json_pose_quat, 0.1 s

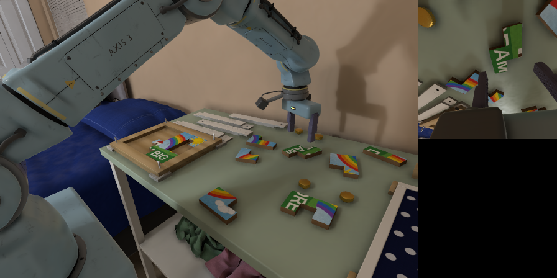R 698 -95 68, -1 0 -100, -40 -92 0, 68. Base. Camera 119 -381 341, 60 67 -42, 71 -70 -10
{"arm": {"position": [0.698, -0.095, 0.068], "rotation": [0.000, 0.979, -0.206, -0.003], "gripper": 0.068}, "base": [0.000, 0.000, 0.000]}

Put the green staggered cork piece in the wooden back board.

{"arm": {"position": [0.702, -0.100, 0.053], "rotation": [0.001, 0.981, -0.192, 0.002]}}
